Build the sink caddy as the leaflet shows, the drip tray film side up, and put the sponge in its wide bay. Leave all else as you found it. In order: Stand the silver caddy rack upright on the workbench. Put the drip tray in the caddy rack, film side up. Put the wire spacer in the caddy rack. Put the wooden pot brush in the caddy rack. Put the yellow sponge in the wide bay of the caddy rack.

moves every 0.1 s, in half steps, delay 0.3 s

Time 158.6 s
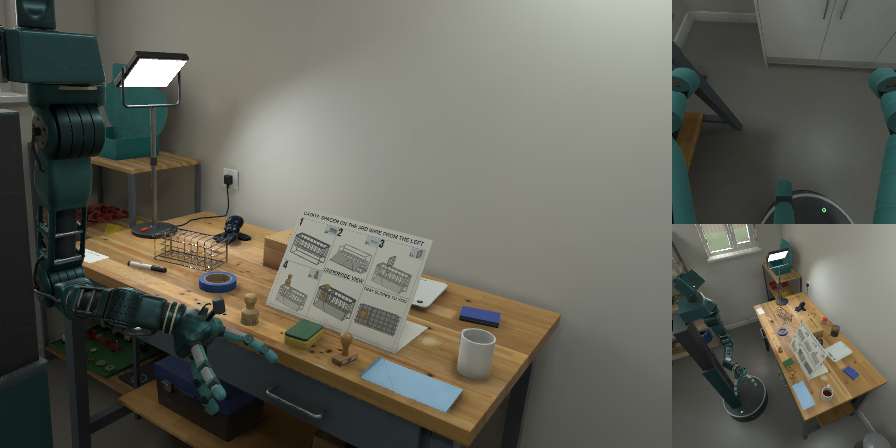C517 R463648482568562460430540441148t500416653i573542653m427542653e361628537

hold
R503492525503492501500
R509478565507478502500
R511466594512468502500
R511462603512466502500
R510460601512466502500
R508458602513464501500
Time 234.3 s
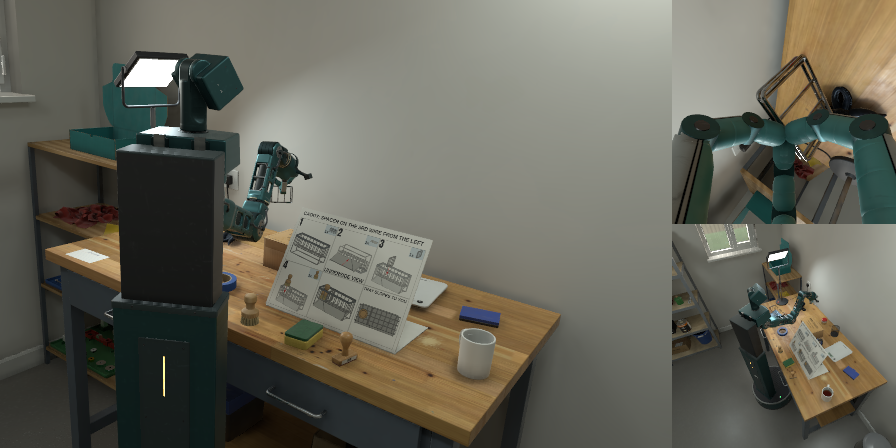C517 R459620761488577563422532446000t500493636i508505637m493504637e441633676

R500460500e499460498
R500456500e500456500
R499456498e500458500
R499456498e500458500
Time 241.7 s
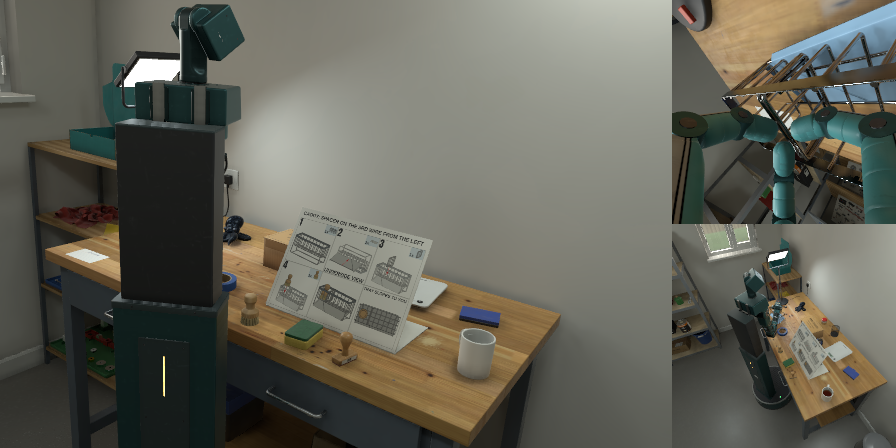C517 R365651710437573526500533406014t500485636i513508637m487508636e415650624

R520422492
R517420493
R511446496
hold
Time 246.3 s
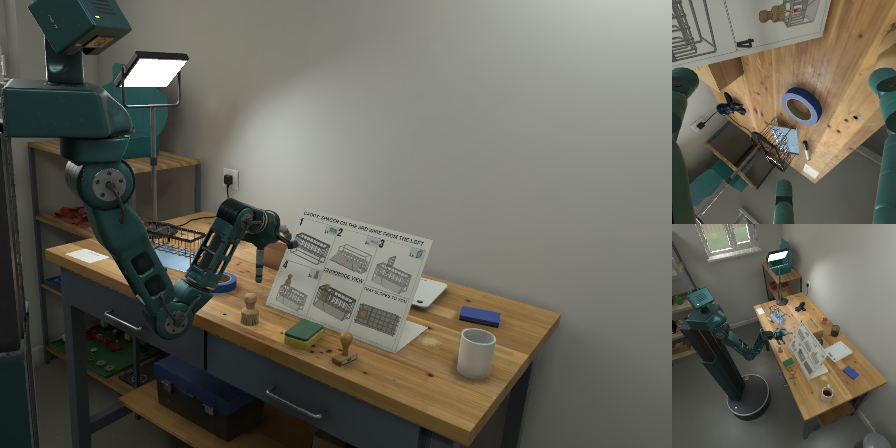C517 R458630613494573568416533457148t500415653i573542653m427542653e416646544

B466503441
B469503445
R501502502 B472502453
B476502460
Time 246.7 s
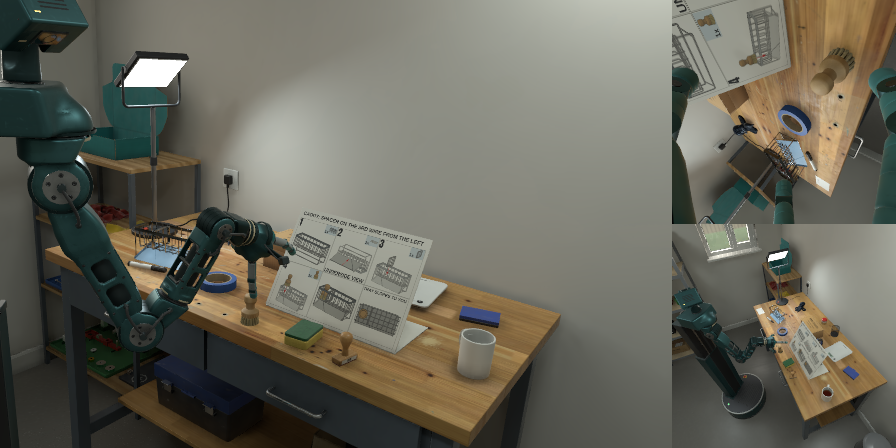C517 R460630589508573568409533475148t500415653i573542653m427542653e405646529

B480502467
R501500504 B485501473
B489501481
B493501488
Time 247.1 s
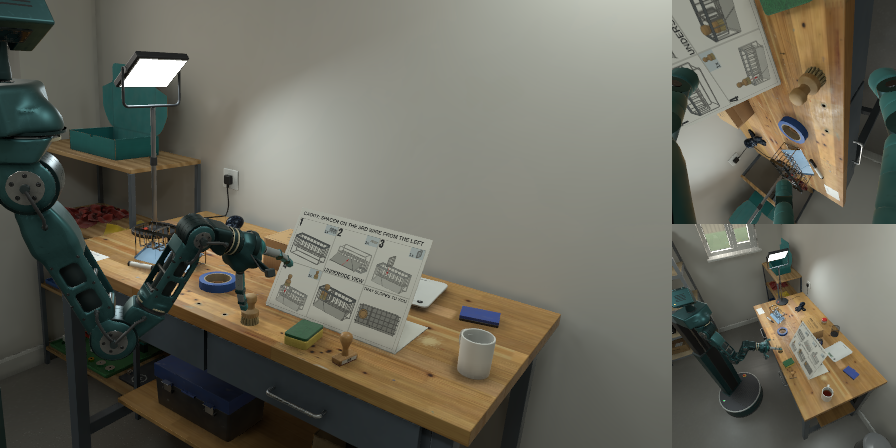C517 R459630572517573566407533487148t500415653i573542653m427542653e395646520

R501502502
hold
hold
hold
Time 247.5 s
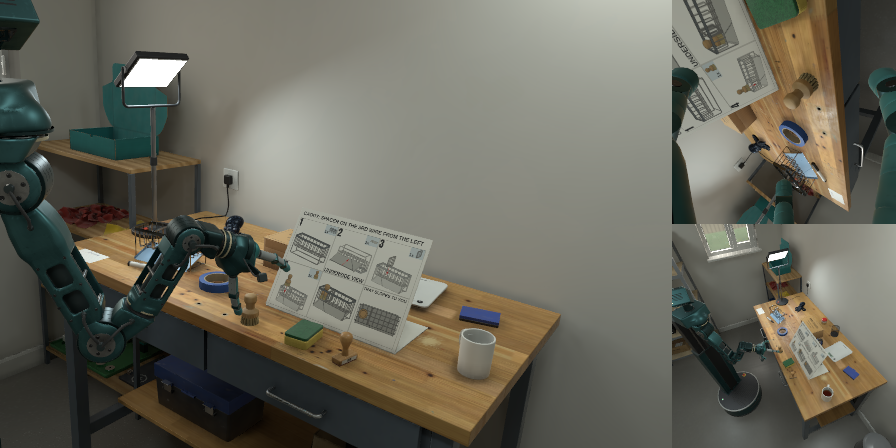C517 R458630567520573566406533492148t500415653i573542653m427542653e391646517

hold
hold
hold
hold
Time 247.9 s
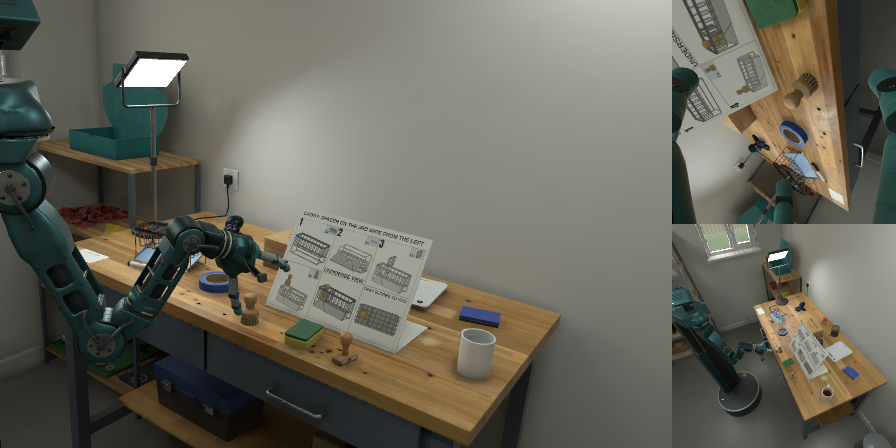C517 R458630567520573566406533492148t500415653i573542653m427542653e391646517

hold
R503518525500504515500t500506500i495497500m505497500 B500500500
R505534550499508530500t500512500i490494500m510494500
R505544562498510537500t500512500m510494500
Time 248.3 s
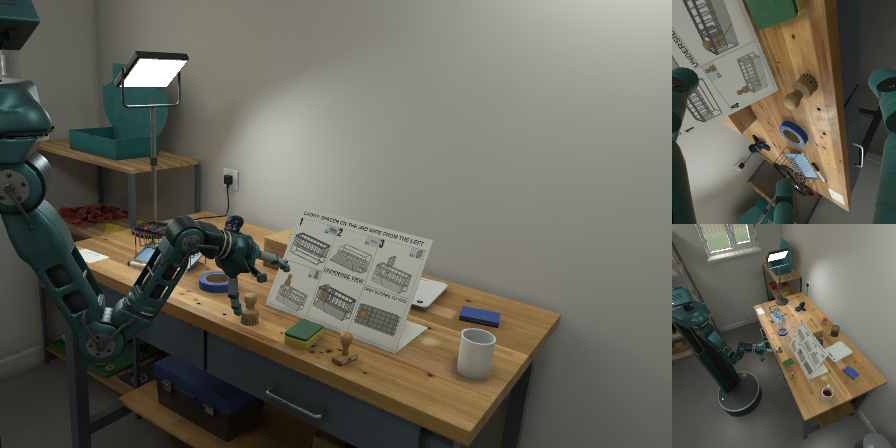C517 R458630567520573565406533492148t500415653i573542653m427542653e391646517

R504542559496512538500t500509499i491495499m509495499
R502538555498512537500t500506500i491495500m509495500
R501534551498512537500t500505500i491495500m510494500
R498530544497514536500t500505500i490494500m510494500
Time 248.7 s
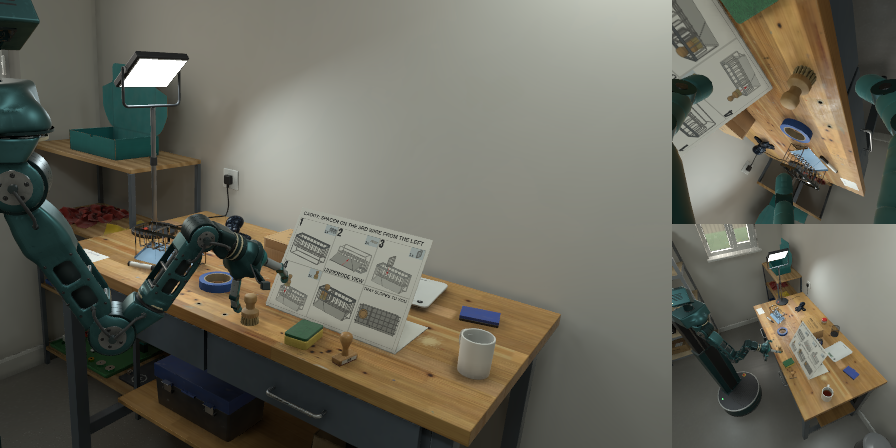C517 R458636574510576564401517496131t500426653i564537653m436537653e394645521

R496528540495514536500t500507500i491495500m510494500
R497526536497514536500t500508500i490494500m510494500
R497522531496514534500t500508500i490494500m510494500
R498512518498510522500t500508500i490494500m510494500
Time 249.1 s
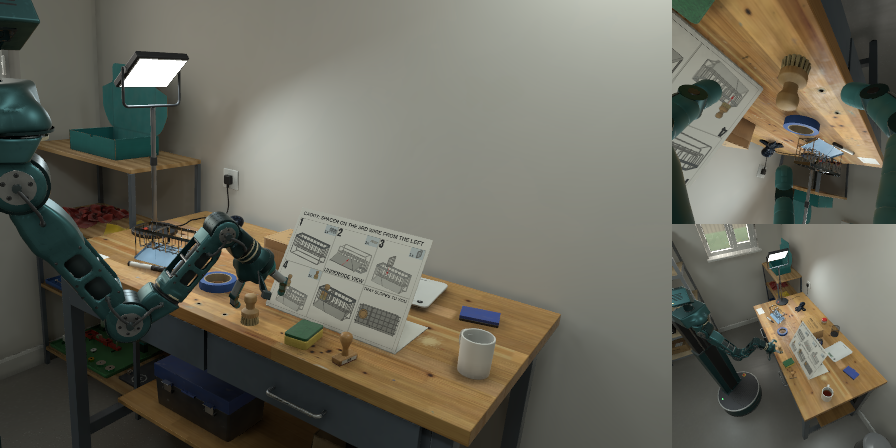C517 R458644586494578563401487506106t500435653i552530653m449529653e399641528

Rt500508500i490494500m510494500
Rt500508500i489494500m510494500
Rt500510500i490494500m505497500
Rt500512500i495497500m505497500
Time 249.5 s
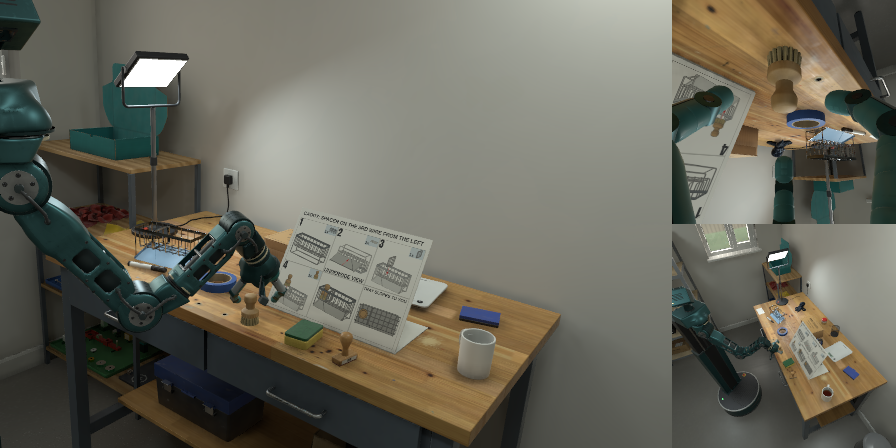C517 R457648591483576562406468514081t500445653i540523653m461523653e403637532

Rt500512500i497498500m504498500
Rt500505500i498499500m502499500
Rt500503499i493496498m507496498
R498504505t500503500i499500500m501500500
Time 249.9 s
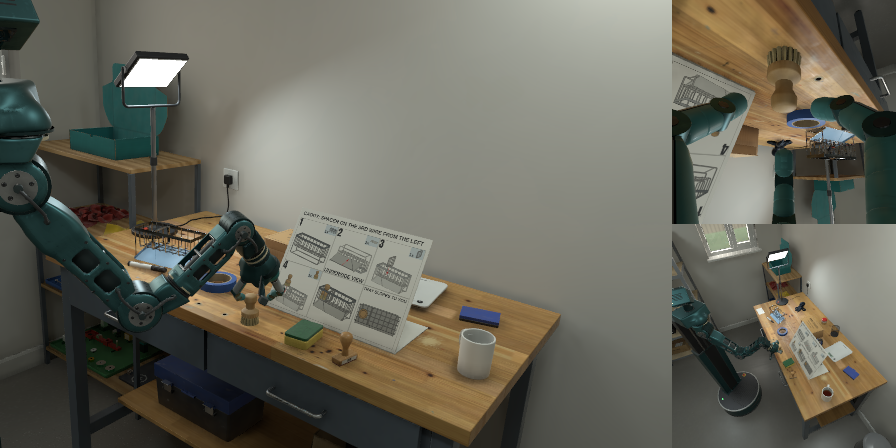C517 R457648591483576562406468514059t500458653i530517653m469518653e403637532

R492520524t500504499i497498499m503498499
R487538544t500508498i492496497m508495497
R487544548t500500501i501501500m499501500
R489540543t500500501i504502501m496502501
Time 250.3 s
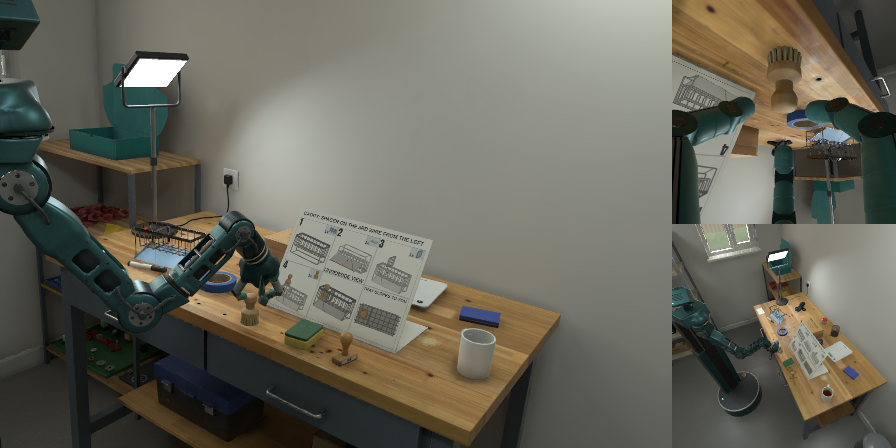C517 R457648592483577562406468514049t500464652i527515652m473516652e403637532

R490536534
R491530527
R495518515
hold
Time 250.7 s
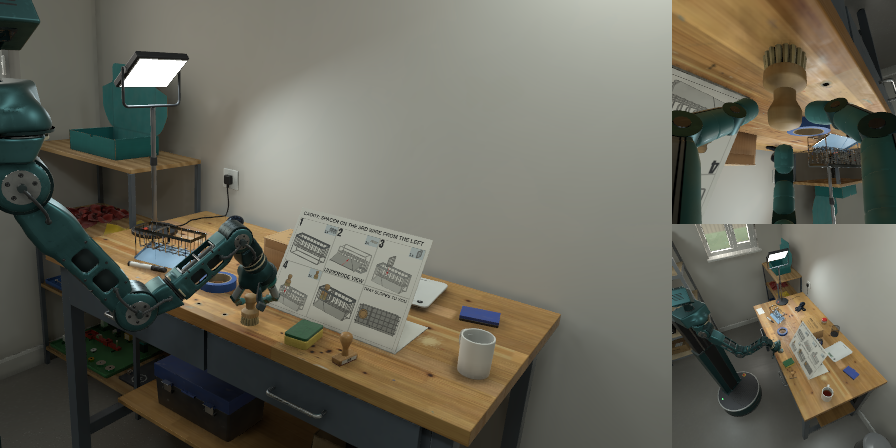C517 R455657601483577562406468514048t500466653i527515652m473516652e400638535

hold
R499500498500498500500
hold
hold
Rt500503500i498499500m502499500
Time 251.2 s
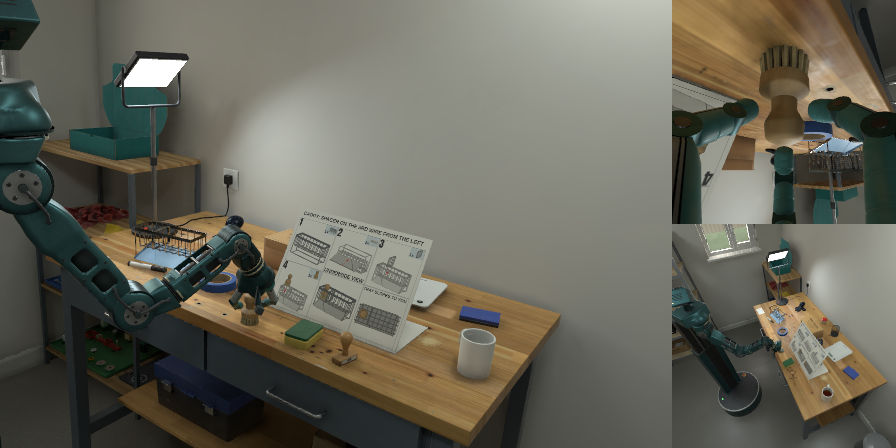C517 R454660604483577562406468514050t500466652i528516652m471517652e398638536

Rt500505500i496498500m504498500
Rt500505500
Rt500505500i496498500m504498500
Rt500505500i496498500m504498500
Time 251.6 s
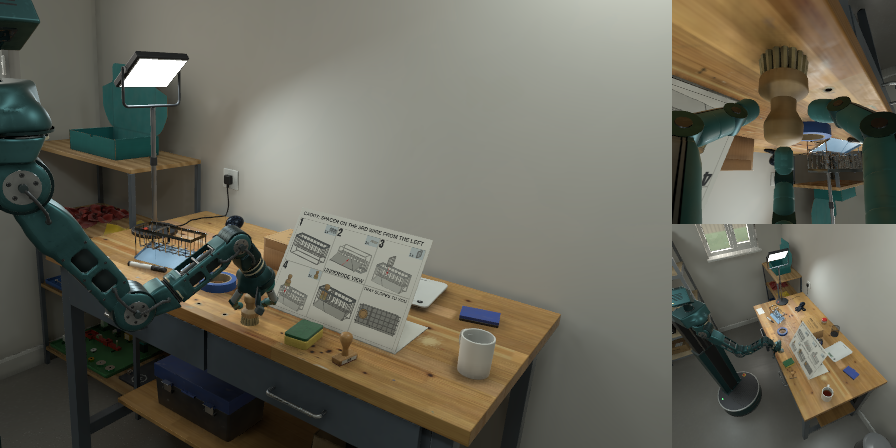C517 R454660604482577562406468513048t500468652i527516652m472516652e398638536

Rt500505500i496498500m504498500
Rt500505500i496498500m504498500
Rt500505500i496498500m504498500
Rt500500499i501500500m504498500
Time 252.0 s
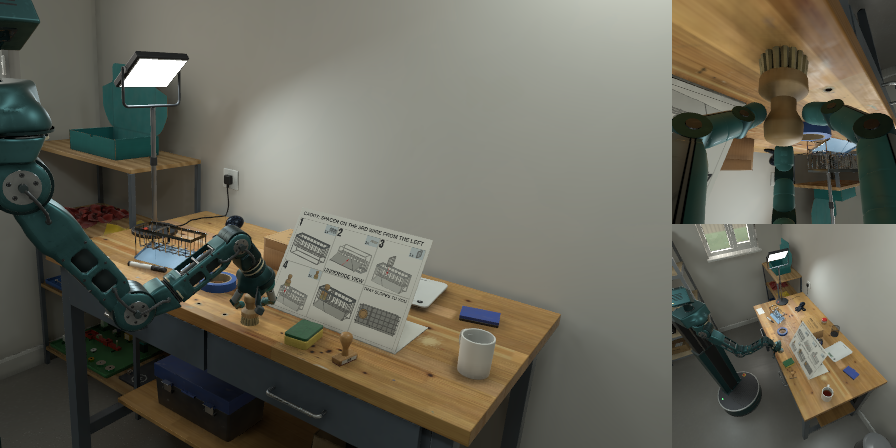C517 R454660604482577562406468513038t500474652i523513652m476514652e398638536

Rt500504498i495497498m504498498
R500500500t500510496i487493494m511493495
Rt500515494i481489490m516491491
Rt500512496i485491493m513493494
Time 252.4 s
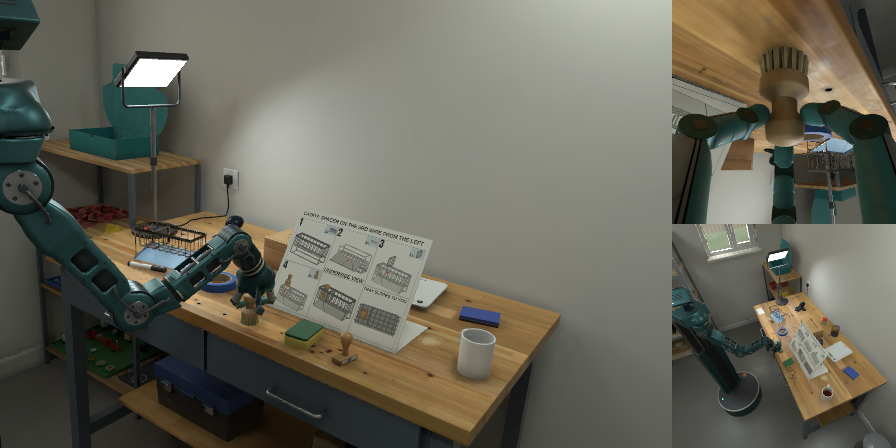C517 R454660604482577562406468513032t500476653i522513653m479512653e398638536

Rt500511495
Rt500512495i485491493m513492494
hold
Ri484491492m514492493
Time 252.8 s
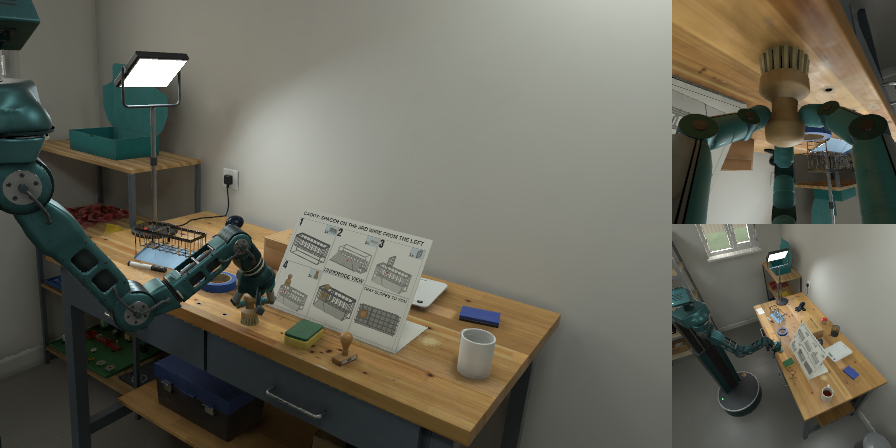C517 R454660604482577562406468513029t500478652i520512652m481511652e398638536

Rm515492493
Rt500513494m515491492
R500490500i483490491
R500476500t500514494m516491492
R500446500i482489491
R500416500
R500422500t500515493i481488490m518490490
